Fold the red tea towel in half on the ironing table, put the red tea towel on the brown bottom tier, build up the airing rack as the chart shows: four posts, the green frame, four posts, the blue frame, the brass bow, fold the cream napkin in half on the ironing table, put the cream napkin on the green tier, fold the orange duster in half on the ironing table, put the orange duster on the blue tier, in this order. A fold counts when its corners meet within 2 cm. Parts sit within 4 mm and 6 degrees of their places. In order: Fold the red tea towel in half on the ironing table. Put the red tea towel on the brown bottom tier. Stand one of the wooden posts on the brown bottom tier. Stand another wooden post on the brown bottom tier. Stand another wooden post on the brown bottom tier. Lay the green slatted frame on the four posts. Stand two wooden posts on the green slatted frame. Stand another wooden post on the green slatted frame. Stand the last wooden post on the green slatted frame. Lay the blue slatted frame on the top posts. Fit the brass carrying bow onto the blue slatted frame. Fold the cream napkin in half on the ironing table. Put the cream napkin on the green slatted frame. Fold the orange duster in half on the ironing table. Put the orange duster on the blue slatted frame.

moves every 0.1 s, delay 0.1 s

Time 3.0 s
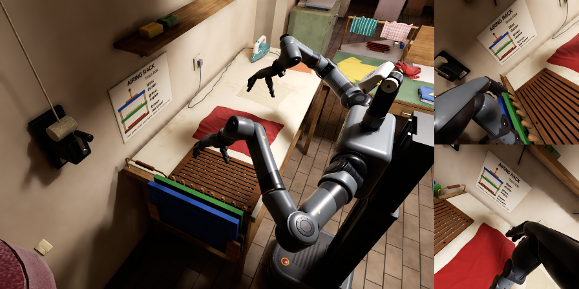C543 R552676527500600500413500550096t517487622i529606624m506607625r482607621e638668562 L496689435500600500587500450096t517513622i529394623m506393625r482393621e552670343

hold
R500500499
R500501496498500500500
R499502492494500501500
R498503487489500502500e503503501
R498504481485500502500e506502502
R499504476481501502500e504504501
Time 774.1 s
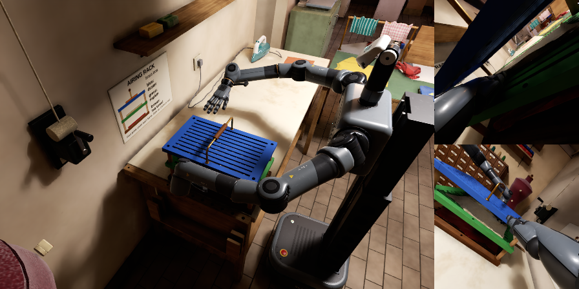C543 R505713538483594472452467419028t558603574i533643596m506653601r478644597e607671567 L474739450503594535485535407029t558397574i533356596m506347601r478356597e541674377

L497500493i500499499m500500501
L497500493
L497500493
L497500494
L496500494m500501501
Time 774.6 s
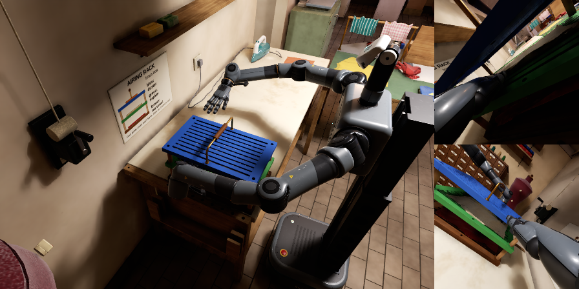C543 R505713538483594472452467419028t558603574i533643596m506653601r478644597e607671567 L473739447503594535485535407030t558397574i534356595m506347601r478356597e541675377

L497500494
L498500496
L498501497m500501501
L499500498
hold
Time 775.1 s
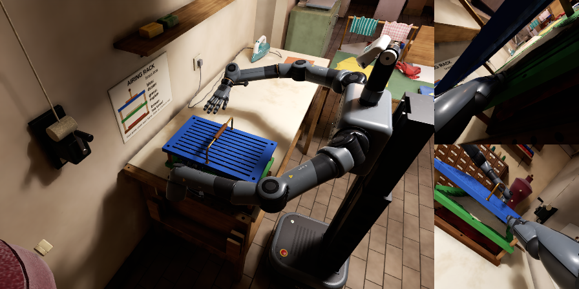C543 R505713538483594472452467419028t558603574i533643596m506653601r478644597e607671567 L471739444503594535485535407030t558397574i534355595m506347601r478356597e541675378

L500500499
hold
hold
Lm500501502
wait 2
Lm500501501
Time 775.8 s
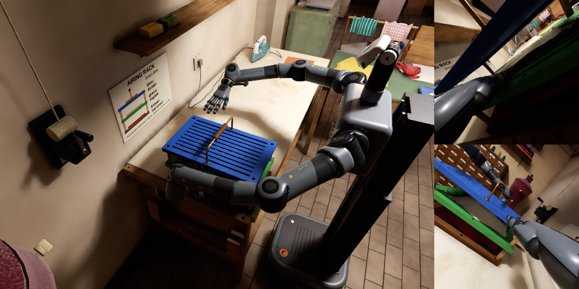C543 R505713538483594472452467419028t558603574i533643596m506653601r478644597e607671566 L471739444503594535485535407030t558397574i534355595m506347601r478356597e541675377

Lm500500499
R501504499501500499500
R503509498501501499500 Lm500501501
R506514497502503499500
R508519497503504498500 Lm500501501
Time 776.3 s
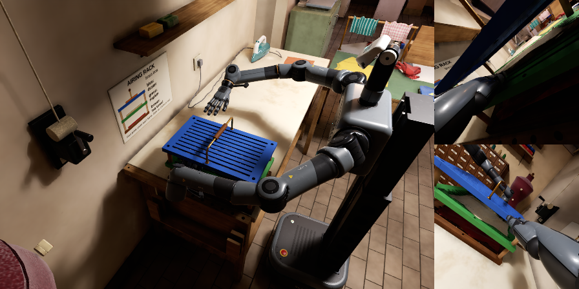C543 R505716537483595473451468419028t558603574i533643596m506653601r478644597e608672567 L471739444503594535486535407030t558397574i534355595m506346601r478356597e541675377

R508521495502504498500
R507520493502504498500 Lm500501501
R505519489502504499500
R502516485501504500500
R499513482501504499500
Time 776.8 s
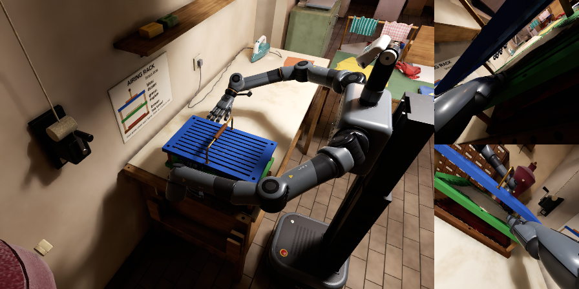C543 R509727533485596478444473422028t558603574i533643596m506653601r478644597e612674569 L471739444503594535485535407030t558397574i534355595m506347601r478356597e541675378

R495511481501503499500
R492508480500502500500
R490506480
R489504480
R489504480
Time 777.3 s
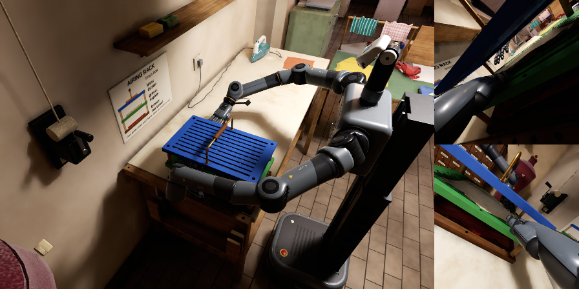C543 R505732522485597479440474424028t558603574i533643596m506653601r478644597e609676567 L471739444503594535485535407030t558397574i534355595m506347601r478356597e541675377

R489504480
R489504480 Lm500501502
R491505482
R492506485
R494505489 Lm500501500
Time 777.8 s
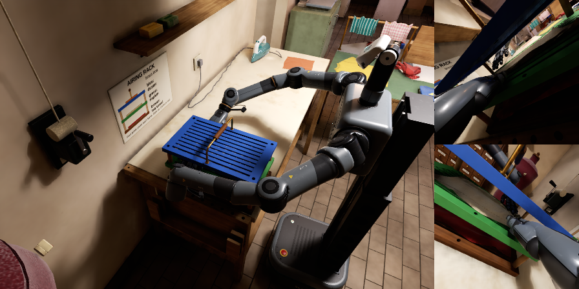C543 R499734512485597479440474424028t558603574i533643596m506653601r478644597e602678560 L471739444503594535485535407030t558397574i534355595m506347601r478356597e541675377

R496504493 Lm500500499
R498502496 Lm500499498
R499501498 Lm500500498
hold
Lm500499498
Lm500499497
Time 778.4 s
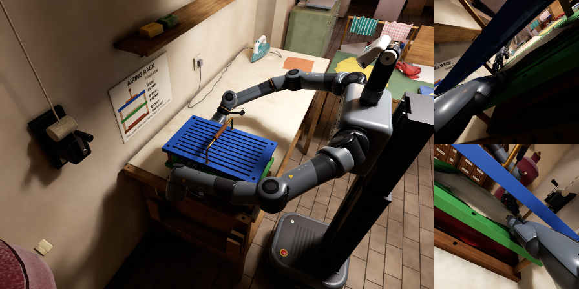C543 R497736509484597480440474424028t558603574i533643596m506653601r478644597e600679557 L471738444503594535486535408029t558397574i534355595m506348603r478356597e541675377

R500501501 Lm500499497
R500503501 Lm500498495
R499504501 Lm500497494
R499504501 Lm500496493
R500502500 Lm500500501
Lm500502504
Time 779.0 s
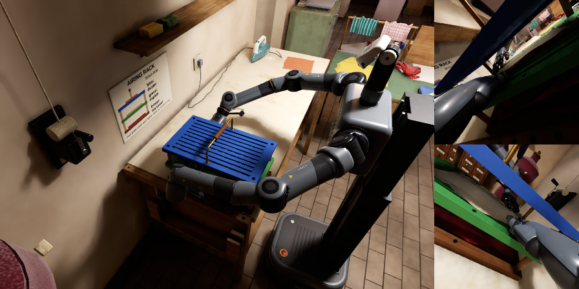C543 R497737509484597479440474424029t558603574i533643596m506654601r478644597e599680557 L471739444503594535485535407031t558397574i534355595m506344596r478356597e541675378

R501501500m500499501
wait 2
R500501500m500498502 L500501500
hold
L500501500m500501501
R501501501 L500501500
R501501502m500498503
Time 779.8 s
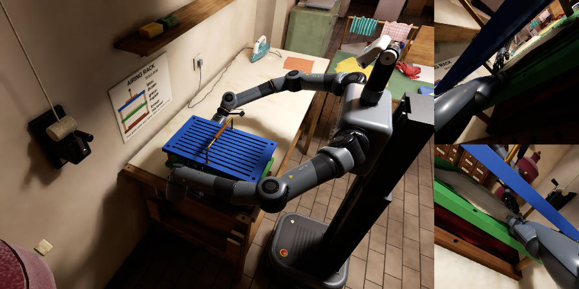C543 R497738509484597479440474424029t558603574i533643596m506654600r478644597e600680557 L471739444503594535485535407030t558397574i534355595m506346600r478356597e541675378

R501501503m500497503 Lm500502502
R502500504m500497504
R502500504m500496504
R502501504 Lm500502503
R502501504
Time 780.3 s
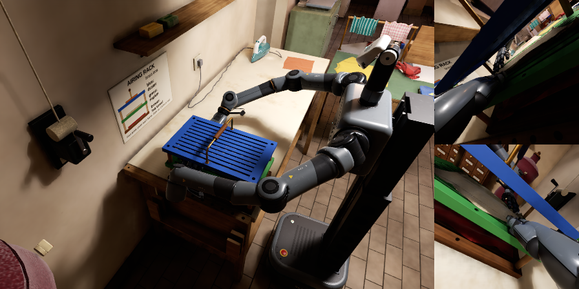C543 R498738511484597479440474424029t558603574i533643596m506654601r478645596e601680558 L471739444503594535485535407030t558397574i534355595m506346600r478356597e541675378

R502501504
R501501504m500496504 Lm500503503
R501501503m500496505
R500501502501501500500 Lm500503503
hold
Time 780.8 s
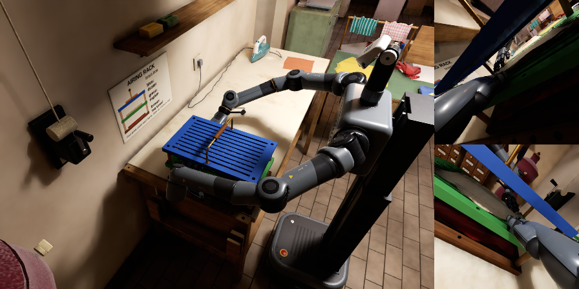C543 R499738512484596479441474424029t558603574i533643596m506654600r478645596e602680559 L471739444503594535485535407030t558397574i534355595m506347601r478356597e541675378

R500500500m500495506
hold
Lm500503504
R499499500m500495505
R500495500
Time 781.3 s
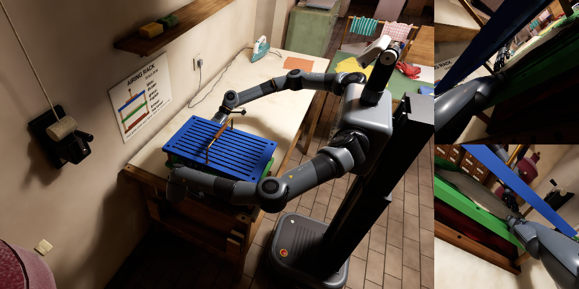C543 R499737512483596480440474424029t558603574i533643596m506653601r478645596e602680559 L471739444503594535485535408030t558397574i534355595m506346601r478356597e541675378

R503490507
R507486515500499500500
R510489519m500502498 Lm500504504
R511495520m500504496
R511498520500499499500
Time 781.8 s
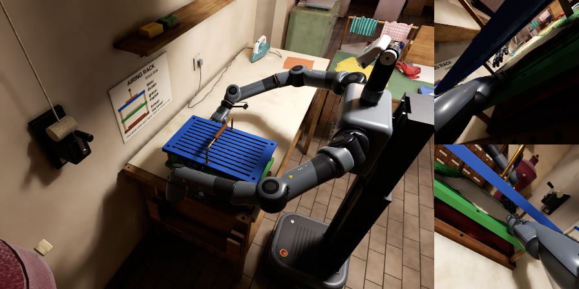C543 R502732519483597480441474424027t558603574i533643596m506650605r478645596e605677563 L471739444503594535485535408030t558397574i534355595m506347601r478356597e541675378

R510497520
R510496520
R510494519500499500500
R508490518499498500500
R506486517499497500500
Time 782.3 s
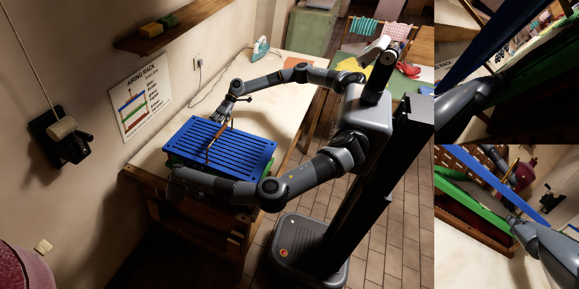C543 R508730530484597479442474423028t558603574i533643596m506653602r478645596e612676568 L471739444503594535485535408030t558397574i534355595m506347601r478356597e541675378

R502482515499497500500
R499480512499497501500
R496480508499496501500
R493480506498496501500
R490482504497496501500
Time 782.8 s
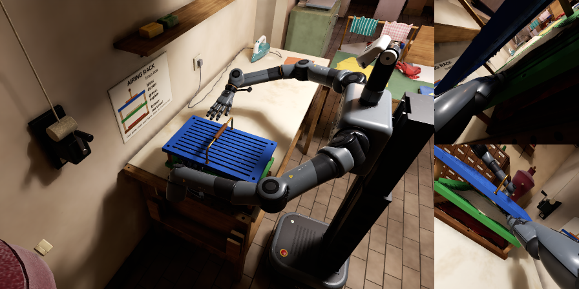C543 R509719536484596476448471420028t558603574i533643596m506653602r478645596e612672570 L471739444503594535485535408030t558397574i534355595m506347601r478356597e541675378

R490485503498497501500
R492488501499498501500
R495492501499498501500
hold
R499499500
